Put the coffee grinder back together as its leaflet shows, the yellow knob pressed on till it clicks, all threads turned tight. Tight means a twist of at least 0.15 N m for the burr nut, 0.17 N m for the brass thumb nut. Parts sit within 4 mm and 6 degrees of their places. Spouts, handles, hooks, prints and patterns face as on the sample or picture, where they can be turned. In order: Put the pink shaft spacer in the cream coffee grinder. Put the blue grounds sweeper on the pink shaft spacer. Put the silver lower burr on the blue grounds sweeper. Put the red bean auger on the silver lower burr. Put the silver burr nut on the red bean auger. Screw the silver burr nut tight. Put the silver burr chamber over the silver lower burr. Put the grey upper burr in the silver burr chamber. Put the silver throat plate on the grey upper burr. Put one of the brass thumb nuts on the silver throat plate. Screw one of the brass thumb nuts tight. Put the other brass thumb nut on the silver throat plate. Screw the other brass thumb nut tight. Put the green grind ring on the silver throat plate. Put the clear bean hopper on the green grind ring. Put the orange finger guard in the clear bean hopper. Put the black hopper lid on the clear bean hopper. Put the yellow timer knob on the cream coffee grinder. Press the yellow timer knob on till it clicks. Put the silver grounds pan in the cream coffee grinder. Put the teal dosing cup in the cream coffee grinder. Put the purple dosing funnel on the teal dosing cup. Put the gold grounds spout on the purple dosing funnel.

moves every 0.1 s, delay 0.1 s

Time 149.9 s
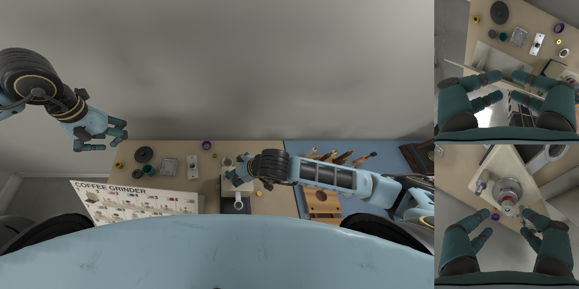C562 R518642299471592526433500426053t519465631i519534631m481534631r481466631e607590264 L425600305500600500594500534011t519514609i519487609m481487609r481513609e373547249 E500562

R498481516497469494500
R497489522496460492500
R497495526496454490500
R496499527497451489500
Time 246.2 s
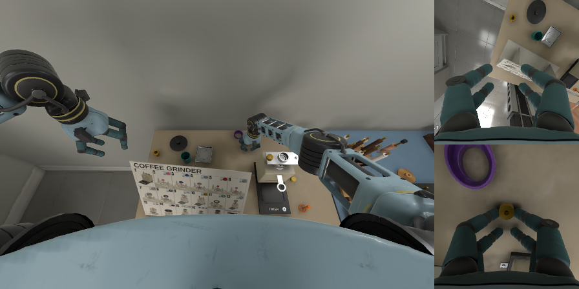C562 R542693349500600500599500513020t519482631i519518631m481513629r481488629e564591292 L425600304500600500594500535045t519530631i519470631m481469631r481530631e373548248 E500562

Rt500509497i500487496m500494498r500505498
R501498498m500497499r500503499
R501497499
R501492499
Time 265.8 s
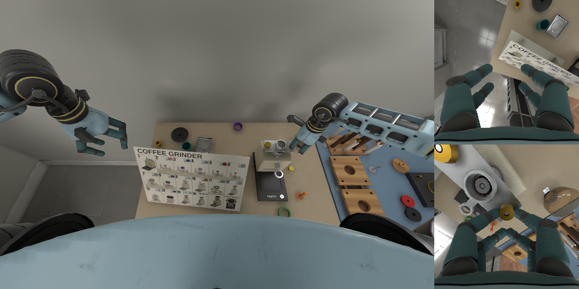C562 R581643324503600495575501566019t519483631i519518631m481506627r481493628e620562267 L425600304500600500594500535045t519530631i519470631m481469631r481530631e372548249 E500562

R489497499486580498500e491503516
R490497502484580501500e492505513
R492496505481579505500
R494496506480578510500
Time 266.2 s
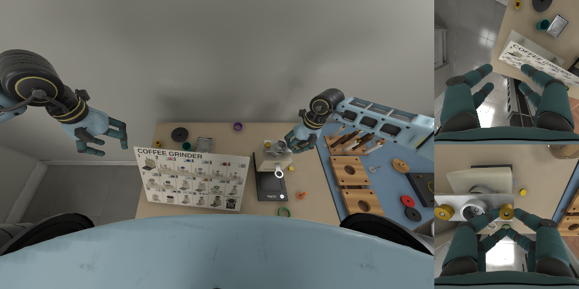C562 R577643323496598482599502487019t519483631i519518631m481506627r481493628e618563271 L425600304500600500594500535045t519530631i519470631m481469631r481530631e373548249 E500562

R496496507482578514500
R498497508486578515500
R499498507492579512500
R501498507496581507500
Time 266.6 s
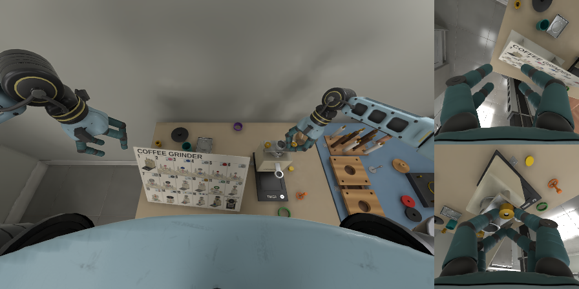C562 R574642325467592479557502418019t519483631i519518631m481506627r481493628e618564269 L425600304500600500594500535045t519530631i519470631m481469631r481530631e372548248 E500562

R501499506498581502500
R502499506498581498500
R502500506496579492500
R502500506491577488500
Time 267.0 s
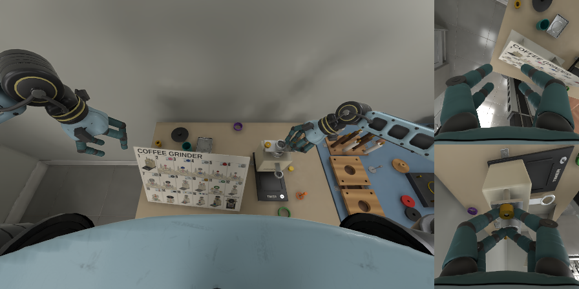C562 R574642328458590510475499403019t518483631i519518631m481506627r481493628e624560258 L425600304500600500594500535045t519530631i519470631m481469631r481530631e373548249 E500562

R504501506487576487500
R506501506484577489500e490508526
R508501505484579492500
R510501503484579495500
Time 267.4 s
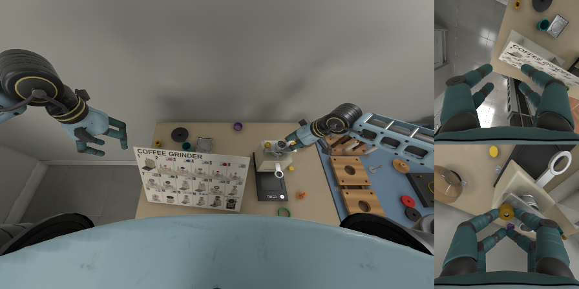C562 R576643330485596522413497451019t518483631i519518631m481506627r481493628e623561259 L425600304500600500594500535045t519530631i519470631m481469631r481530631e372548248 E500562

R509501501486570498500
R508501499489557500500
R506501499493537501500
R503500498496521500500
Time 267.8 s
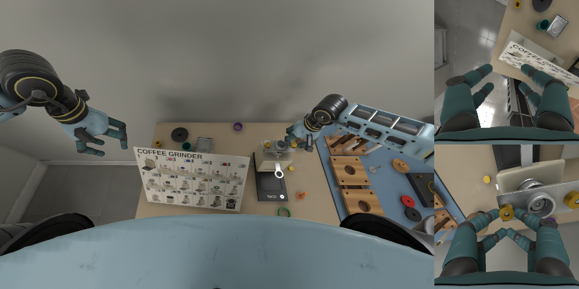C562 R579643331501599511403499526019t518483631i519518631m481506627r481493628e620563266 L425600304500600500594500535045t519530631i519470631m481469631r481530631e373548248 E500562

R501499499498509500500
hold
R500499499
hold
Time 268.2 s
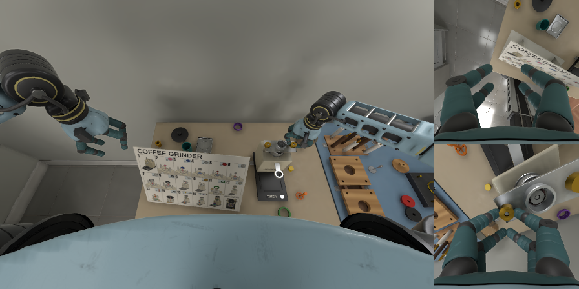C562 R580644331503600506410500543019t518483631i519518631m481506627r481493628e619564268 L425600304500600500594500535045t519530631i519470631m481469631r481530631e372548249 E500562

Rt500510497i500485495m500495498r500505498
Rt500504499i500494498m500498499r500502499
Rt500499500i500501500m500501500r500499500
Rt500497500i500503500m500503500r500497500
Rt500495500i500505500m500505500r500495500
hold
Rt500499500i500501500m500508501r500493501
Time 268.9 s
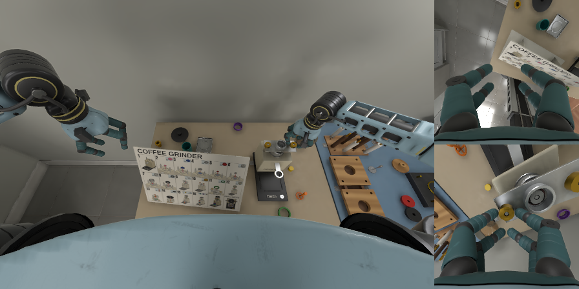C562 R580643331503600506410500543027t518479631i519522631m481509628r481490628e619564268 L425600304500600500594500535045t519530631i519470631m481469631r481530631e372548249 E500562

Rm500509502r500492502
Rm500508503r500492503
R500498499500499500500m500506502r500494502
R500497499500497500500m500504501r500496501
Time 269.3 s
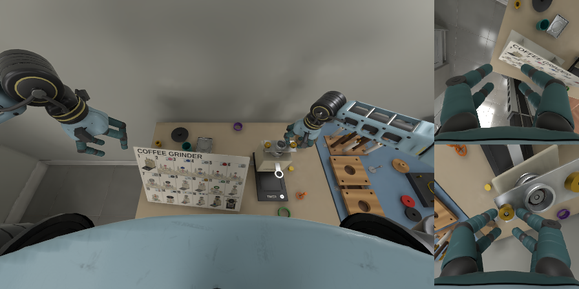C562 R580643331503600506410500543028t518478631i519522631m481518630r481481630e619564268 L425600304500600500594500535045t519530631i519470631m481469631r481530631e372548249 E500562

R498494500502483500500
R495492500504466499500
R492492499508447499500
R490493497513434500500
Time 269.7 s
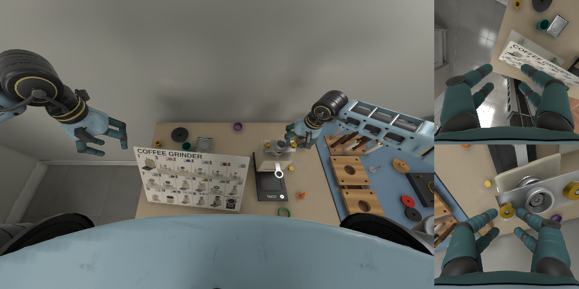C562 R579642332501600509403499524028t518478631i519522631m481521631r481479631e619563267 L425600304500600500594500535045t519530631i519470631m481469631r481530631e372548249 E500562

R491495494518427504500
R492495492521425508500
R495496490521424513500
R498496491519423515500
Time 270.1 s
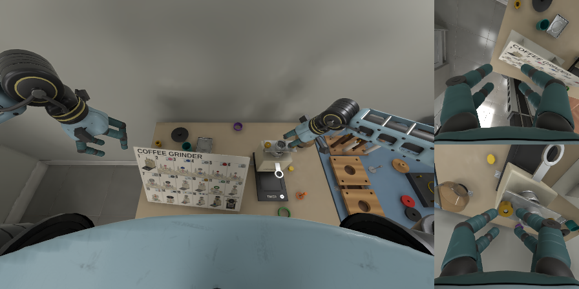C562 R576640330485596522413497450028t518478631i519522631m481521631r481479631e623561260 L425600304500600500594500535045t519530631i519470631m481469631r481530631e372548249 E500562

R500497492514422514500
R500497494508421511500e494506517
R499498494504420507500e487512534
R498498494502418503500
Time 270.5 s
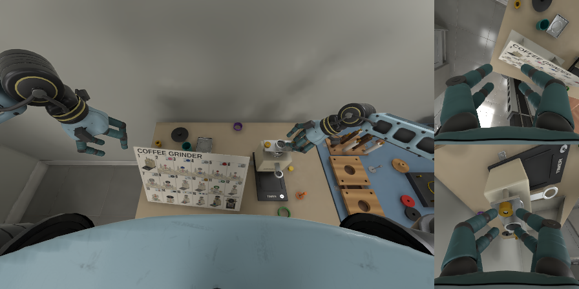C562 R575640328458590508478499402028t518478631i519522631m481521631r481479631e624559257 L425600304500600500594500535045t519530631i519470631m481469631r481530631e372548249 E500562

R498498492504419496500
R499499491507420490500
R502500490513421486500
R504501491517422485500
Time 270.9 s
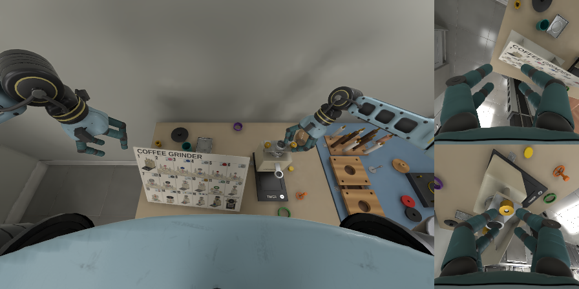C562 R575640325468592479559502420028t518478631i519522631m481521631r481479631e619563268 L425600304500600500594500535045t519530631i519470631m481469631r481530631e372548248 E500562

R507502492519422489500
R509502494518421493500
R510502497517420497500
R511502499515420500500e508491488
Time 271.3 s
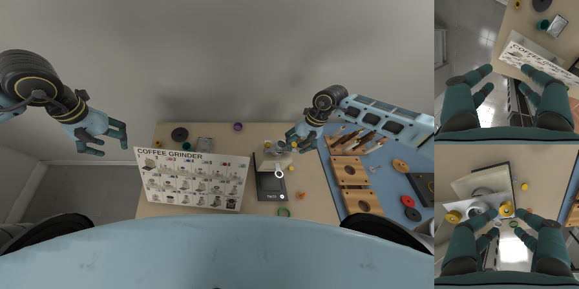C562 R577641323496598483600502491028t518478631i519522631m481521631r481479631e618563271 L425600304500600500594500535045t519530631i519470631m481469631r481530631e373548249 E500562

R511501502511420502500
R510500505507419503500
R508500507503419502500
R507500509501419501500
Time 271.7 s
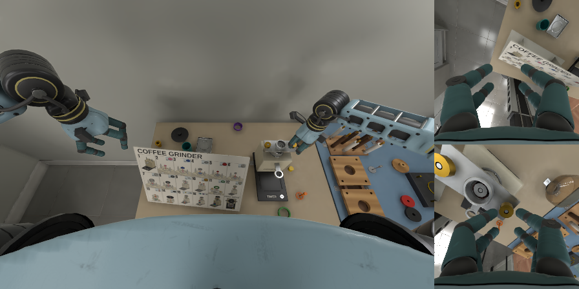C562 R581641324504600496572500569028t518478631i519522631m481521631r481479631e620561268 L425600304500600500594500535045t519530631i519470631m481469631r481530631e372548249 E500562

R505501510501421500500
R502503510501426500500
R501505507500443500500
R500506504500463500500
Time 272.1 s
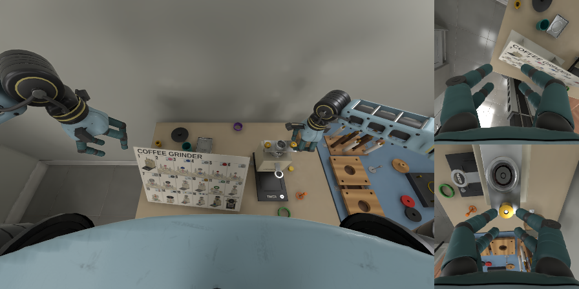C562 R582642327505600500499500600028t518478631i519522631m481521631r481479631e620560267 L425600304500600500594500535045t519530631i519470631m481469631r481530631e372548249 E500562

R500505502500481500500
hold
hold
R500500499500499500500
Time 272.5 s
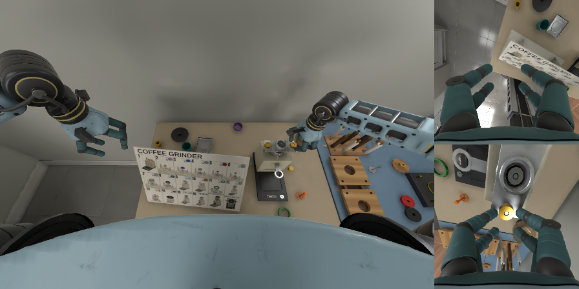C562 R582644328505600501475500597028t518478631i519522631m481521631r481479631e619561268 L425600304500600500594500535045t519530631i519470631m481469631r481530631e372548249 E500562

hold
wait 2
Rt500506500i500494500m500491501r500509501
hold
Rt500506500i500494500m500495500r500505500
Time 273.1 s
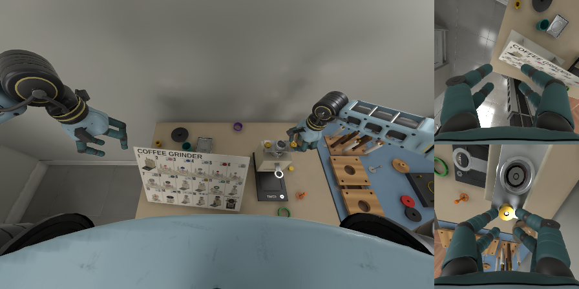C562 R582644328505600501475500597023t518481632i519520632m481518631r481482631e619561268 L425600304500600500594500535045t519530631i519470631m481469631r481530631e372548249 E500562

Rt500505498i500493498m500494498r500506498
Rt500516493i500475489m500479489r500521489
Rt500526486i500462477m500467478r500534478
Rt500529483i500458471m500468475r500533475
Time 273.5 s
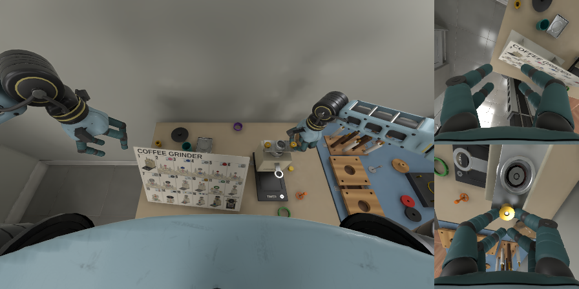C562 R582644328505600501475500597019t518483631i519518631m481506628r481494628e619561268 L425600304500600500594500535045t519530631i519470631m481469631r481530631e372548249 E500562

Rt500530483i500457470m500470477
R500499499500502500500t500529484
R500499498500505500500
R500499497500517500500m500471478
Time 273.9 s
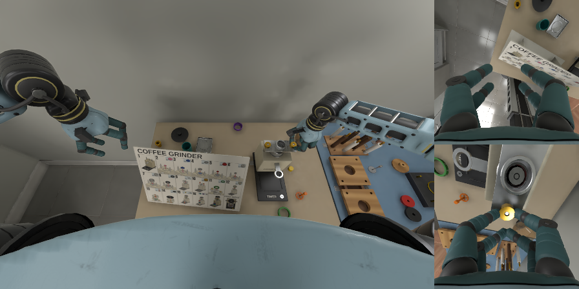C562 R582644328505600501475500597017t518484630i519517631m481505627r481495627e619561268 L425600304500600500594500535045t519530631i519470631m481469631r481530631e372548249 E500562

R500499494500535500500
R499499491500553500500e501498499
R498499489500566500500
R496499489500573500500
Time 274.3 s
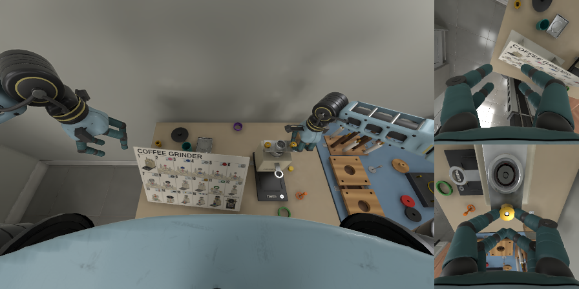C562 R582644327505600500512500599017t518484630i519517631m481505627r481495627e619561268 L425600304500600500594500535045t519530631i519470631m481469631r481530631e372548249 E500562

R494499490499576500500
R492498492498577499500
R491498494495578497500
R490497496491578497500
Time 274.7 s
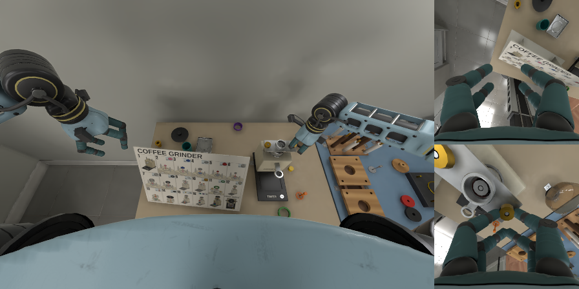C562 R580644324503600495579500561017t518484630i519517631m481505627r481495627e620561268 L425600304500600500594500535045t519530631i519470631m481469631r481530631e372548249 E500562

R490497499487577498500
R490496502485576500500e492504513
R492496504483576503500e494503510
R494496505482575507500
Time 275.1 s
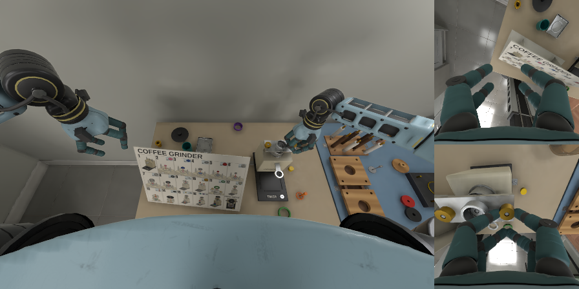C562 R577643323496598482599501484017t518484630i519517631m481505627r481495627e618564271 L425600304500600500594500535045t519530631i519470631m481469631r481530631e373548249 E500562

R496496507481574512500
R498496507484574515500
R499496507490575514500
R500497506495577510500
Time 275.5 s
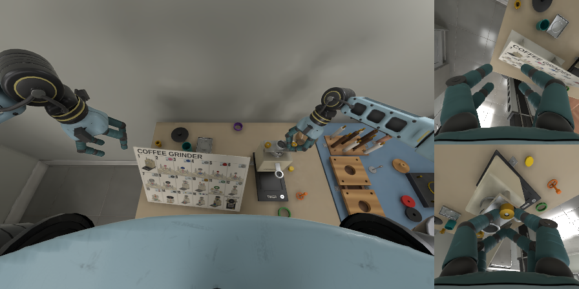C562 R575642325467592478558501419017t518484630i519517631m481505627r481495627e618564270 L425600304500600500594500535045t519530631i519470631m481469631r481530631e373548248 E500562

R501498506498578506500
R502498505499571503500
R502498503499557501500
R502498502499542499500
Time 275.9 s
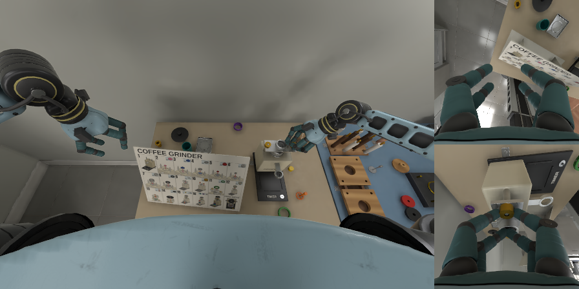C562 R574642328456590507483500401017t518484630i519517631m481505627r481495627e623561260 L425600304500600500594500535045t519530631i519470631m481469631r481530631e373548249 E500562

R501499501499532498500
R501499501499528497500
R501499501499526496500
R501499501496532494500
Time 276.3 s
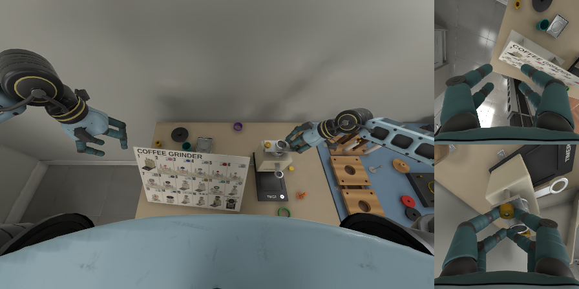C562 R575642329463591521449499414017t518484630i519517631m481505627r481495627e624559255 L425600304500600500594500535045t519530631i519470631m481469631r481530631e372548249 E500562

R502500503490545491500
R504501504485558489500e493506521
R506501505483568490500
R508501504483573492500
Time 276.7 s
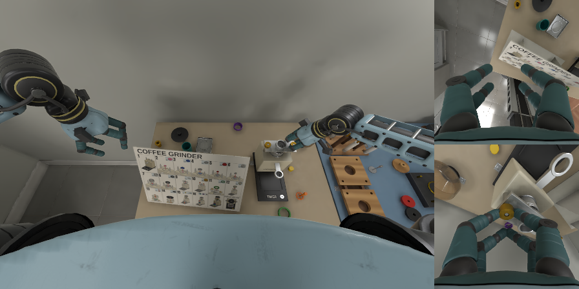C562 R576643330482596523416497446017t518484630i519517631m481505627r481495627e624560257 L425600304500600500594500535045t519530631i519470631m481469631r481530631e372548248 E500562

R509501502484576495500
R510501500485571498500
R509501499488561500500
R507500498491545501500
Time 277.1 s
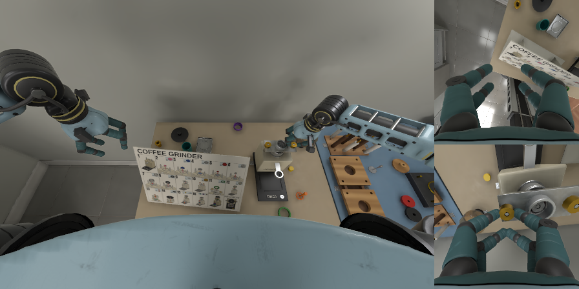C562 R579643331501599511402498521017t518484630i519517631m481505627r481495627e620563265 L425600304500600500594500535045t519530631i519470631m481469631r481530631e372548248 E500562

R504500498495528501500
hold
hold
hold
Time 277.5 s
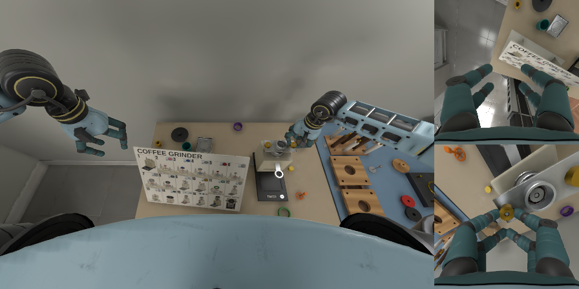C562 R580644331502600505413499550017t518484630i519517631m481505627r481495627e619565267 L425600304500600500594500535045t519530631i519470631m481469631r481530631e372548249 E500562

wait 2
Rt500517493i500473487m500482489r500518489
Rt500502499i500497499m500498499r500502499
Rt500498500i500502500m500502500r500498500
Rt500496500i500504500m500504500r500496500
R500499499t500496500i500504500m500504500r500496500
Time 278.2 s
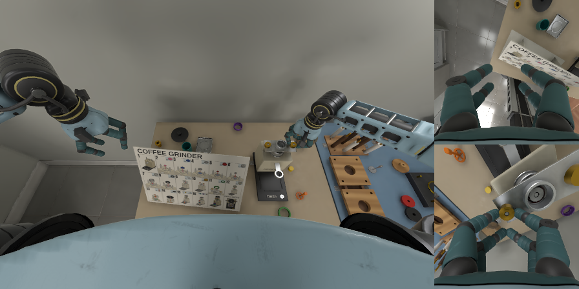C562 R580644331502600505414500550021t518482631i519519631m481506627r481493628e619565268 L425600304500600500594500535045t519530631i519470631m481469631r481530631e372548249 E500562

hold
Rt500501500i500501500m500506501r500494501
Rt500501500m500508502r500492502
R500499499t501500500m500509502r500491502
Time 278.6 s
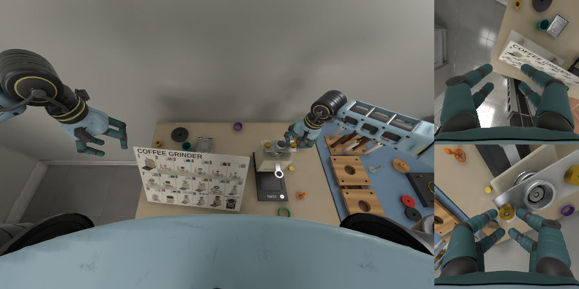C562 R580644331502600505414500550028t518478631i519523631m481511628r481489628e619565268 L425600304500600500594500535045t519530631i519470631m481469631r481530631e372548249 E500562

R500498499m500507502r500493502
R499495499501493500500m500505502r500495502
R497492500502479500500r500497501
R494491500504462499500m500502501
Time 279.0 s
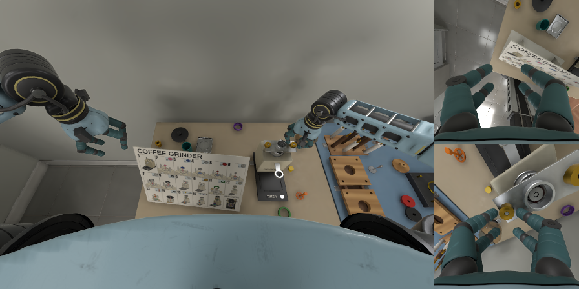C562 R580643331502600505413500549028t519479631i519523631m481520630r481480630e619565268 L425600304500600500594500535045t519530631i519470631m481469631r481530631e372548249 E500562

R492493499509446498500
R491494497513435499500e509489484
R491496495518429502500m500501500e512486476
R492496493520427506500
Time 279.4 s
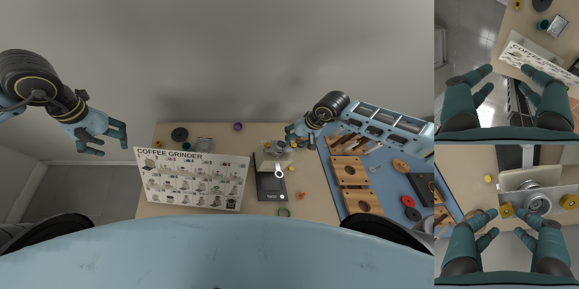C562 R578641331499599513400499504028t519479631i519523631m481521631r481479631e621563265 L425600304500600500594500535045t519530631i519470631m481469631r481530631e372548249 E500562

R494496492521427511500
R496496491519427514500
R499497492515427514500
R500497494510426512500
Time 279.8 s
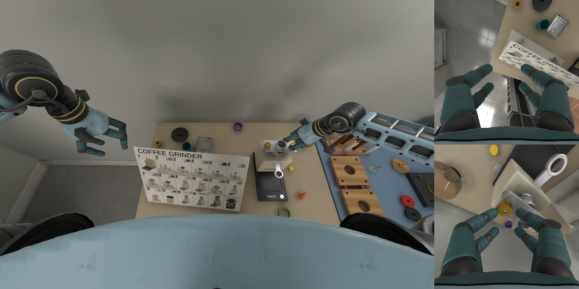C562 R575640330475594522427497432028t519479631i519523631m481522631r481479631e624559256 L425600304500600500594500535045t519530631i519470631m481469631r481530631e372548249 E500562

R500498495506424508500
R498497494503423505500
R498498493502422501500
R499498492504423495500e481510540
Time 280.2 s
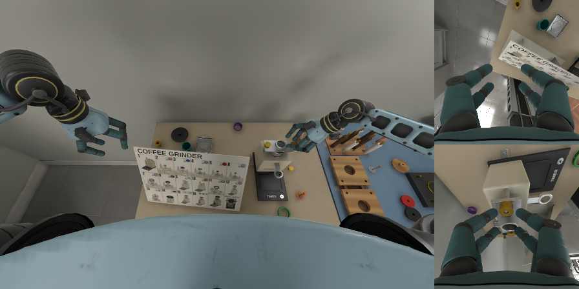C562 R575640327456590501497499400028t519479631i519523631m481522631r481478631e622561260 L425600304500600500594500535045t519530631i519470631m481469631r481530631e372548249 E500562

R500500491508424489500
R503501491513425485500
R505501491517426486500
R507501493518426489500
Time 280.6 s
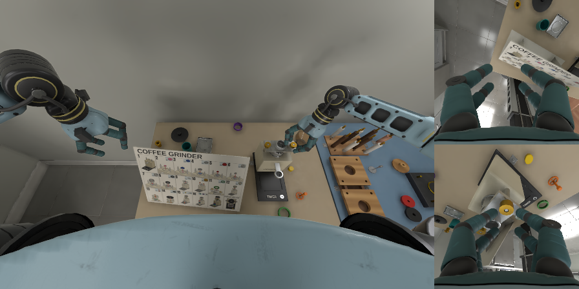C562 R575640324473594477570502429028t519478631i519523631m481522631r481478631e618563270 L425600304500600500594500535045t519530631i519470631m481469631r481530631e372548248 E500562

R508501495518425494500
R509502497516424498500
R511502499514424501500
R511502501511424502500
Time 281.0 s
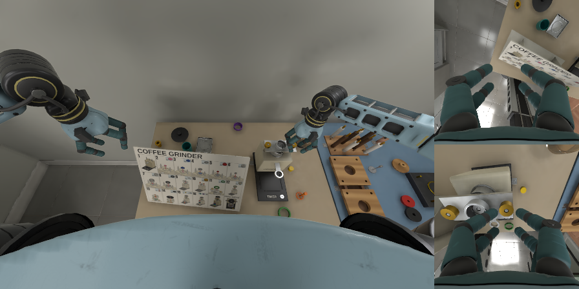C562 R578641323499599485600502501028t519478631i519523631m481522631r481478631e618562270 L425600304500600500594500535045t519530631i519470631m481469631r481530631e373548249 E500562

R510501503507423503500
R508500506504423502500e502494498
R506500508502422501500
R505500510501424500500
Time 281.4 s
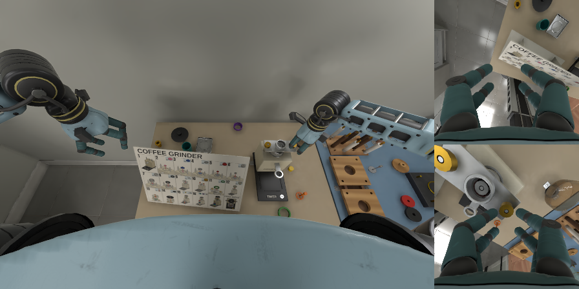C562 R581641324503600496568501574028t519478631i519523631m481522631r481478631e620561267 L425600304500600500594500535045t519530631i519470631m481469631r481530631e372548249 E500562

R503502510500427500500
R501504508500438500500
R500506505500457500500
R500506502500475500500
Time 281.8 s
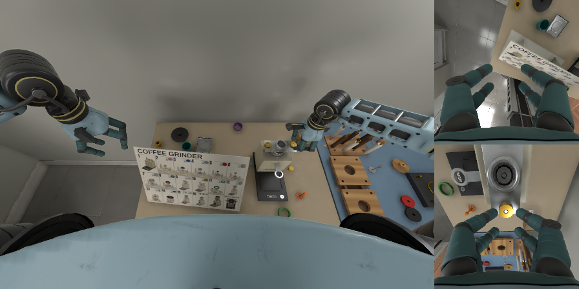C562 R582642327505600500497500600028t519478631i519523631m481522631r481478631e620560268 L425600304500600500594500535045t519530631i519470631m481469631r481530631e372548249 E500562

hold
R500502500501495500500
hold
hold
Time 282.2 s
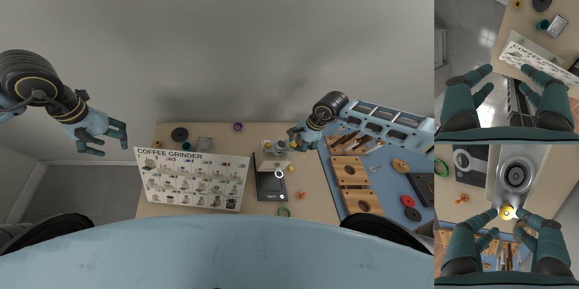C562 R582644328505600501475500597028t519478631i519523631m481522631r481478631e619561268 L425600304500600500594500535045t519530631i519470631m481469631r481530631e372548249 E500562

R500499499500500500500
hold
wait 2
Rt500510500i500494500m500490500r500505500
hold
